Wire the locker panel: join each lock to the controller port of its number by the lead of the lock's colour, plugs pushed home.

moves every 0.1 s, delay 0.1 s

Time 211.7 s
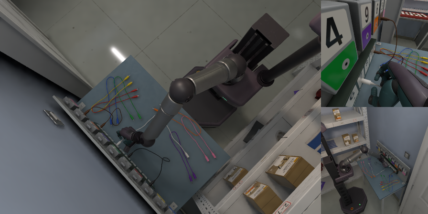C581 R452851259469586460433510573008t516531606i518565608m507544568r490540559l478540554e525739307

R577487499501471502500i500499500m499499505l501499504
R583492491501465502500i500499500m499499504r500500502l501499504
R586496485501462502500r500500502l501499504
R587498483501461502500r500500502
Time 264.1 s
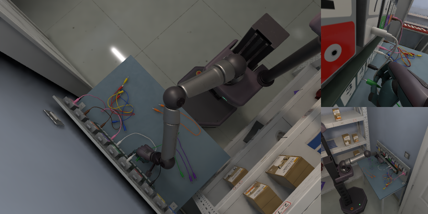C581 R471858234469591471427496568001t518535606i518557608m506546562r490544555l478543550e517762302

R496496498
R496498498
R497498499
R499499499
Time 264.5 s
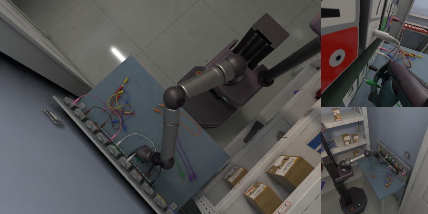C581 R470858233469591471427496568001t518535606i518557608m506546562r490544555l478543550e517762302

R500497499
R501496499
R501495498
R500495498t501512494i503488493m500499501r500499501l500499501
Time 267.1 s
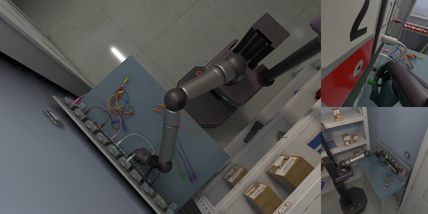C581 R468856230469591472427496568000t515539606i518559609m506545563r490543556l478542551e518764300

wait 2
R499498499t507526479i507470476
R503498503t506520486i506476482m500500503r500499502l500499501
R505496506t503505496i502490493m500499506r500499504l501498505
R508492508t502494501i500503498m500499511r500497507l500499506
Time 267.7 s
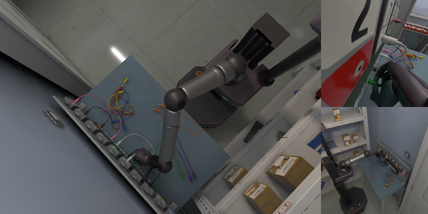C581 R467856230469591471427496568000t516538606i518559609m506545564r490542557l478541551e517763300

R516486515t502492502i500505499m500498506r500498508l501498507
R526481525t501491502i500506499m500499504r500499505
R538479537t500495500i499503500m500500502r500500502e500465526
R548480547t500499499m500501502r500500501l500500501e501461530
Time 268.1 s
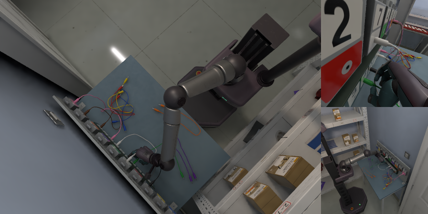C581 R473852234469590471427496568008t518530608i518564608m506542572r490540565l479539559e517755305

R558482550500498500500i500499500
R563480547500495500500
R563472527499486500500
R559462503498478500500
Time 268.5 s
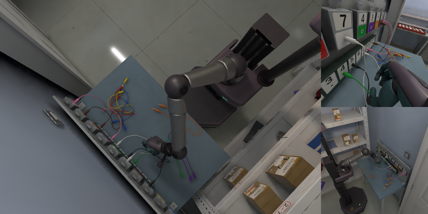C581 R490846248469590470424496565009t518530607i518564608m506543574r490540566l479539560e520742314

R555459476498471500500e519465514
R553462458497467500500e517475506
R553473446497465500500e512487497
R552485441497463500500e507497490
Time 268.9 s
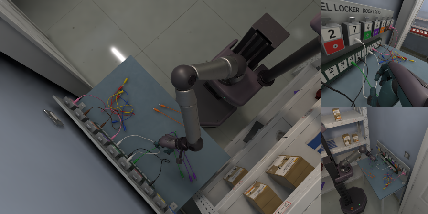C581 R507834241480589460409498541009t518530607i518564607m506543574r490540566l479539560e525733317

R550503442496462500500e499510484
R546521446496461499500e492522482
R537543456496461499500e482537483
R527561467496462498500e474550486
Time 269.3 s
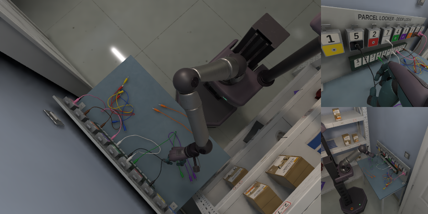C581 R523835223498588452400498502009t518530607i518564607m506543574r490540566l479539560e524738311

R518572479497466498500e470560490
R512575488497471498500
R508567494498480499500
R504555498498488499500
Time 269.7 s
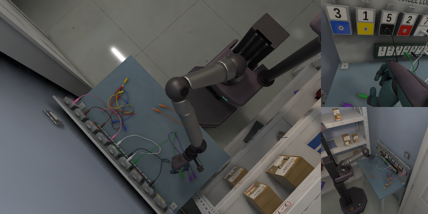C581 R529856215517586452406500467009t518530607i518564607m506543574r490540566l479539560e516755308

R502536500499494499500
hold
hold
hold
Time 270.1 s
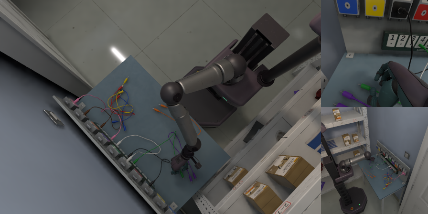C581 R530868214521586453409500459009t518530607i518564607m506543574r490540566l479539560e513763307

hold
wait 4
R499499502
hold
hold
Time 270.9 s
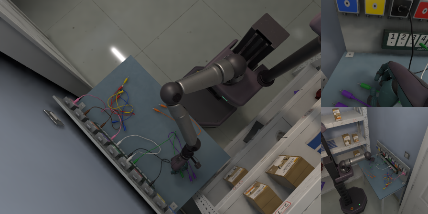C581 R530868215521586453409500459009t518530607i518564607m506543574r490540566l479539560e513763307

hold
hold
R503505495
R506510490
R507517487500501500500
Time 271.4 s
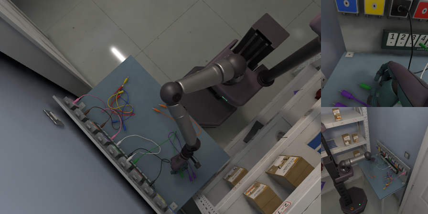C581 R530869214521586453409500459009t518530607i518564607m506543574r490540566l479539560e514765306

R506519488
R505519492
R503516496e499520494
Re499514497
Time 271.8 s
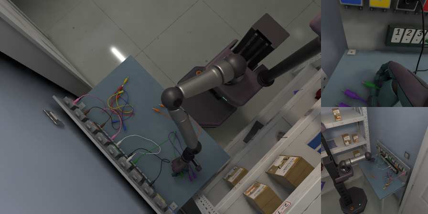C581 R532875210521586453408501460009t518530607i518564607m506543574r490540566l479539560e514770302

R500505500
hold
R500500501
hold
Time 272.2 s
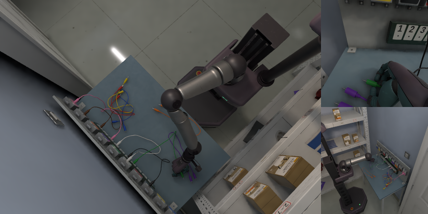C581 R532877210521586453408500460009t518530607i518564607m506543574r490540566l479539560e514772302

hold
hold
Rt499505500i500495501
R500500501i500495500
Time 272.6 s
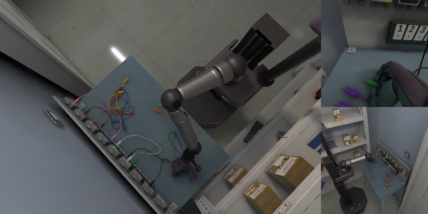C581 R532877210521586453408500460008t518530607i518564608m506543574r490540566l479539560e514772302

Ri501495500
Ri501495500
Rt500499500i500499500
R500498501t501503497i501495497m500500499r500501499l500500499
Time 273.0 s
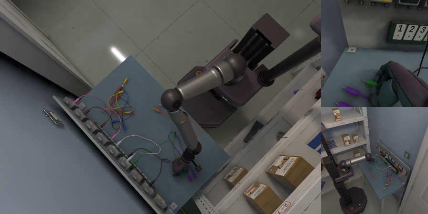C581 R532877210521586453408500460002t518534607i519558609m506543574r490540566l479539560e514772302

R500487502500501500500t501509495i502490494m500500497r500500497l501500497
R498471503500503500500t501511494i502489494
R495450505500508500500t500506497i500494497m500500497r500500497l501501497
R491434509501513500500t500505498i500495498m500500497r500500497l501501497e511444512
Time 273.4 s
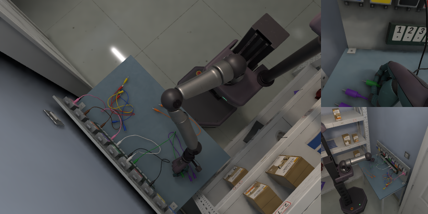C581 R532872210520586453408500462001t518534606i519556607m506543571r490540563l479539557e515766303

R487422512501519499500m500500497r500500497e515436516
R484416515502522498500t500506497i501494497m500500497r500500497l500500498e519433521
R480415518502525498500t501507497i502492496m500500497r500500497l500500498e523434523
R476417521502527498500t501509496i502491495m500500497l500500498e524439526
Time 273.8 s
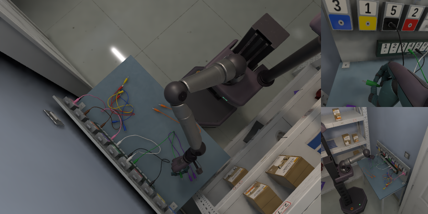C581 R527849213511586450402502480001t518534606i519557608m506544568r491540559l479540554e520746309

R467427529502528498500t501510495i502490494m500500497r500501498l500501498e520449530
R455440537501529497500t501511494i501489494
R444459545501529497500t502512494i502489493m500501498
R436473550501528497500r499501499l500501499
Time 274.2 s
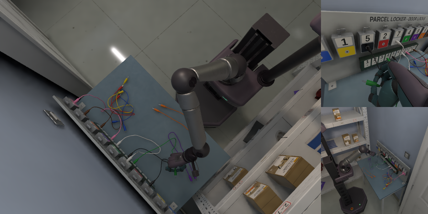C581 R516827222499587450401504510000t518534606i519556608m506544564r491541557l479541552e525732319

R432484553501527497500t501510495i502491495
R430489554501526498500t500506497i501494497m500501499r499501499e496494532
R430493554500526498500t501505498i501495498r500502499
R429495554500526498500
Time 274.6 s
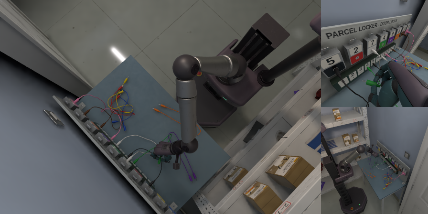C581 R495822238487587453408507538001t518534606i519556608m506545563r490542556l478542551e525729329

R429497555500526498500t501505498i501495497
R430500552500526498500
R432507541500524498500
R435513526500520498500
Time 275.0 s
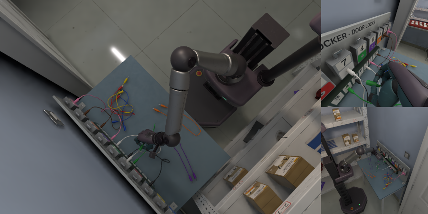C581 R472821254477588458422509562002t518534606i519557608m506545562r490543556l478542551e522730334

R445514507500514499500e479531489
R457511492
R474506489t500506497i501494497
Rt501508496i502492496
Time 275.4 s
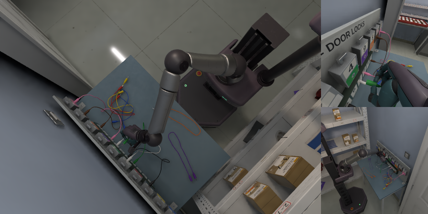C581 R455826256472588462432510573002t518534606i519557608m506545562r490543556l478542551e516739331

R496500497t500505497i501495497
hold
hold
Rt501505498
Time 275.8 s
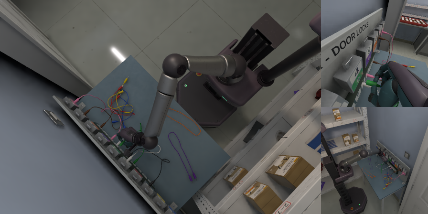C581 R453826255472588462432510573001t518534606i519557608m506545562r490543556l478542551e516740330

hold
hold
hold
R501499500
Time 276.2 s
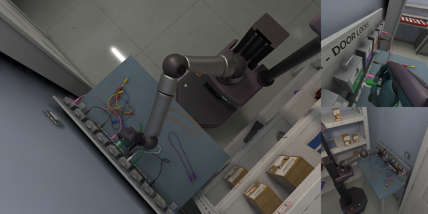C581 R453826255472588462432510573002t518534606i519557608m506545562r490543556l478542551e516740330

hold
hold
R500500499499502500500
R498501497499503501500
R496501496
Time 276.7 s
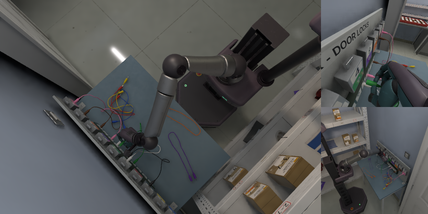C581 R453826254471588462433510574002t518534606i519557608m506545562r490543556l478542551e516740329

R495500495
R495499496
R495499496
R495499496
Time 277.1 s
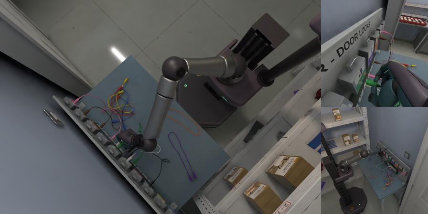C581 R451826253470588462434510575002t518534606i519557608m506545562r490543556l478542551e515742328

R496499495
hold
Rt501506497i501494497
Rt501507496i501492496
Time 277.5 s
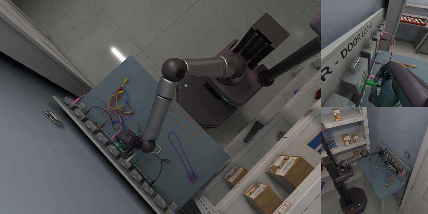C581 R450826251470587462434510575001t517534606i519557607m506545562r490543556l478542551e515743326

Rt501509496i502491496
Rt501510495i502490495
Rt501511495i502489494
Rt502514492i502486491m500500501
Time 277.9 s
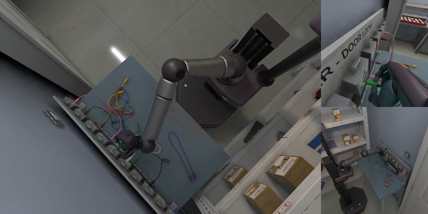C581 R450826251470587462434510575001t517535606i519557608m506545562r490543556l478542551e515743326

Rt504523485i505479484r500500501l500500501
R500499499t505527480i507475479
R498499497t505528480i506473478
R497498496r500500499
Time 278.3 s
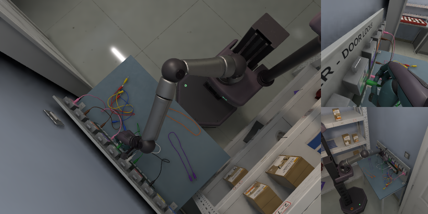C581 R450826251470588462434510575001t517536605i518557608m506545563r490543557l478542552e515743326

R495498494m500500499l500500499
R494498492
R493498491
R493498491
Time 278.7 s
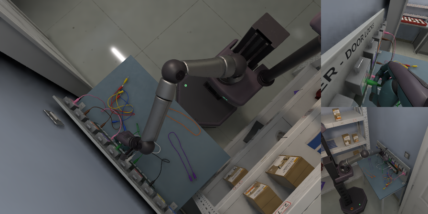C581 R449826250470588462435510575000t517537605i518558608m506545563r490543556l478542551e515744325

R494497492
hold
hold
hold
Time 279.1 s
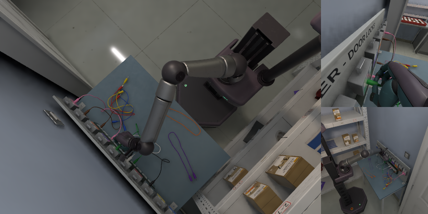C581 R448826250470588462435510575000t515537605i518558608m506545562r490543556l478542551e515745324

R495498494
hold
R496498495t505521486i505477484
R499499500t502508496i502491496
R503499504t500499500i500501500
R506497507t500497500i499503500
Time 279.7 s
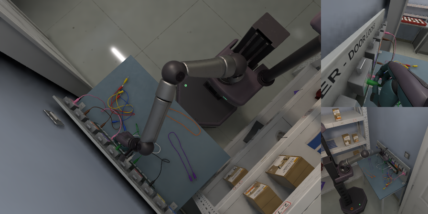C581 R448826249470587462435510575000t514536605i519558609m506545562r490543556l478542551e515744325

R509493509t500495500i499505500
R519487514500499499500t500483500i498516499m500499505r500498504l501499504
R530481517500497499500t499479508i497526508m500498507r500499504l500499503
R548482511501491499500t500479515i498526516m500499508r500498507l501498506
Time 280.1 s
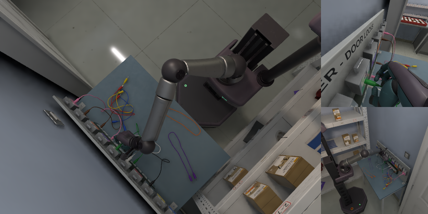C581 R451824252470587462434510574016t515525606i517569609m506544565r490542558l478541553e517739328

R563486499501485498500t503483516i499515514m500500506l500500503
R574494485502479498500t501490510m500500505r500500504l500500503
R577501474502476498500r500500502l500500502e512484502
R578507468502474498500t499498501r500500502
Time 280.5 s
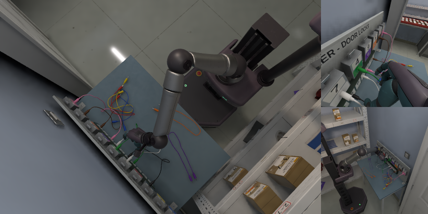C581 R470820251478588459423511563047t516505623i515590625m506544573r490541564l478540557e522730332

R578510465502473497500
R577513464502473497500r500500502l501500501
R577516464503473498500
R577518463503473498500
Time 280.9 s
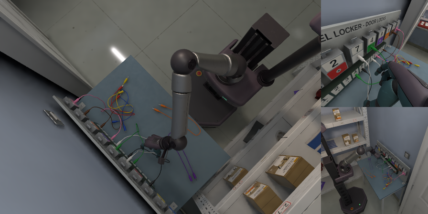C581 R494823240492590456409511540048t515504624i515590625m506543574r490540566l479540559e524729328

R576520463503472498500l500499501e500511472
R575524464503472498500e498516469
R574528465502472498500e497520465
R572534466502472499500e498524460
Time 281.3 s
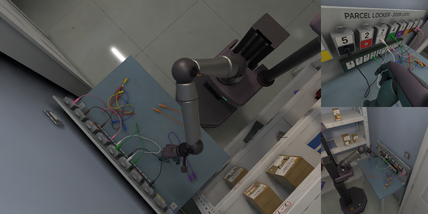C581 R518830228506591460401512512048t515504624i515590625m506543574r490540566l479539560e524733319

R570539467502472499500e500529456
R568543468503473499500e502533454
R565546469503473500500e504537453
R560550471503475500500e505541453
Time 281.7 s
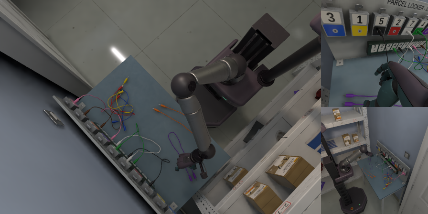C581 R540842218518592466402513483048t515504624i515590625m506543574r490540566l479539560e524742305

R552554475502479500500
R538552483501485500500
R523545491501491500500
R511530497500495500500
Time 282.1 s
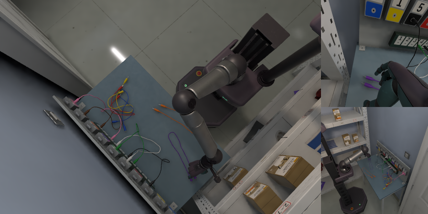C581 R556859210525593473408514463048t515504624i515590625m506544574r490540566l479539560e526755292

R504516500
hold
hold
hold
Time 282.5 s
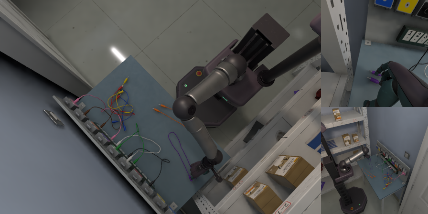C581 R558865210526593474409514460048t515504624i515590625m506544574r490540566l479539560e526758291

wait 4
R499499501
hold
hold
R500505502
R500511502
R499514501
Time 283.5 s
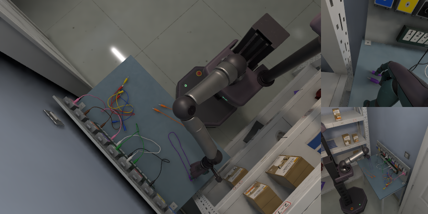C581 R557865210526593474409514460048t515504624i515590625m506544574r490540566l479539560e526759290

R496513499
R492510497
R487507495
R483504494
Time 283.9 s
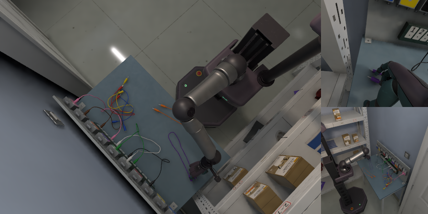C581 R556870209526593474409514460048t515504624i515590625m506544574r490540566l479539560e526761289

R481501494e494505505
R485494496
R489489497
R494488499
